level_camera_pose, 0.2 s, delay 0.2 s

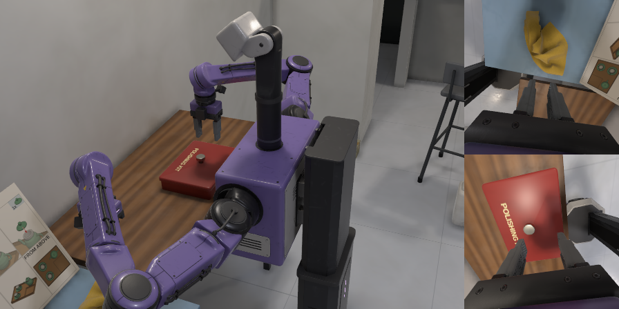R -120 852 1504, -1 100 0, 92 1 -40, 57. L -342 832 957, 0 100 0, -93 0 38, 24. Base. Camera 1803, -2 53 85, 100 5 0
R470713626499600500592501460057 L415708489500600500407500538024 B500500500

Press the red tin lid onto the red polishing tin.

R471712626500600500592500460057 L414708489
